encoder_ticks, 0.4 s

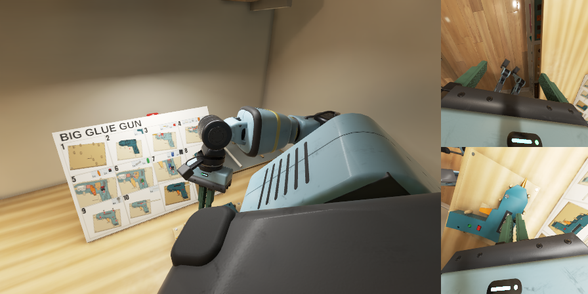R joints -23 76 55 137 97 -86 -51, 312 -374 84, 3 28 -96, 100 -7 1, 8. L joints 130 49 -68 108 -74 115 -92, 456 252 281, 0 0 -100, 41 -91 0, 110. Torso joints 350. Base. Head -70 34. Camera 163 -84 490, 28 -78 -55, -94 -34 0
1787,2908,2676,3602,3147,1074,1466,8,3531,2608,1273,3275,1207,3356,998,110,350,0,0,2048,1249,2429

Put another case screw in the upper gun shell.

1782,2907,2664,3600,3135,1087,1463,5,3531,2608,1273,3275,1207,3356,998,110,350,0,0,2048,1249,2429
